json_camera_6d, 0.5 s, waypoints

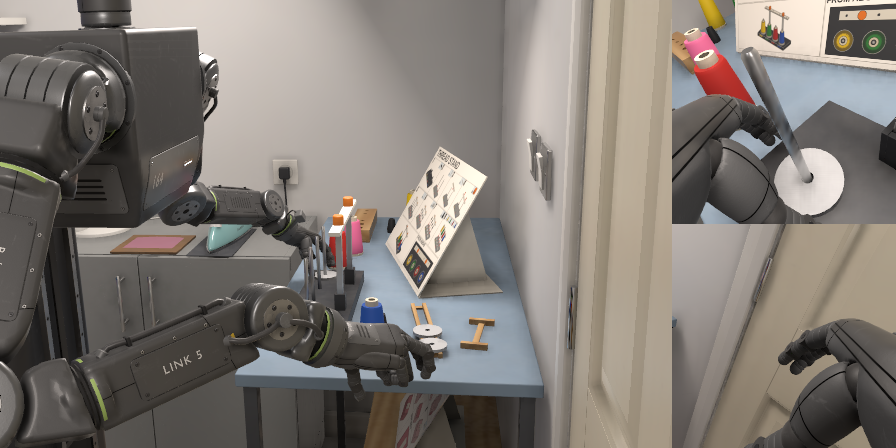R 65 186 920, 29 75 60, 93 -36 0, 68, tips 12 -1 105, 20 80 105, 5 80 105, -8 34 55, -18 33 50. L -35 100 1775, 38 92 5, -48 24 -84, 73, tips 12 2 104, 20 -81 105, 5 -86 105, -8 -34 54, -18 -33 50. Base. Camera 1449, -3 -97 -25
{"right": {"position": [0.065, 0.186, 0.920], "rotation": [-0.220, -0.558, 0.800, 0.932, -0.361, 0.005], "gripper": 0.068, "thumb": [0.012, -0.001, 0.105], "index": [0.020, 0.080, 0.105], "middle": [0.005, 0.080, 0.105], "ring": [-0.008, 0.034, 0.055], "little": [-0.018, 0.033, 0.050]}, "left": {"position": [-0.035, 0.100, 1.775], "rotation": [0.789, -0.301, -0.535, -0.479, 0.243, -0.844], "gripper": 0.073, "thumb": [0.012, 0.002, 0.104], "index": [0.020, -0.081, 0.105], "middle": [0.005, -0.086, 0.105], "ring": [-0.008, -0.034, 0.054], "little": [-0.018, -0.033, 0.050]}, "base": [0.000, 0.000, 0.000]}

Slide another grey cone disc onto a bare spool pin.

{"right": {"position": [0.065, 0.185, 0.920], "rotation": [-0.220, -0.558, 0.800, 0.932, -0.361, 0.004], "gripper": 0.068, "thumb": [0.012, -0.001, 0.105], "index": [0.020, 0.080, 0.105], "middle": [0.005, 0.081, 0.105], "ring": [-0.008, 0.034, 0.055], "little": [-0.017, 0.033, 0.050]}, "left": {"position": [-0.052, -0.004, 1.752], "rotation": [0.756, -0.282, -0.591, -0.542, 0.237, -0.806], "gripper": 0.073, "thumb": [0.012, 0.003, 0.104], "index": [0.020, -0.081, 0.105], "middle": [0.006, -0.082, 0.105], "ring": [-0.008, -0.034, 0.055], "little": [-0.018, -0.033, 0.049]}, "base": [0.000, 0.000, 0.000]}
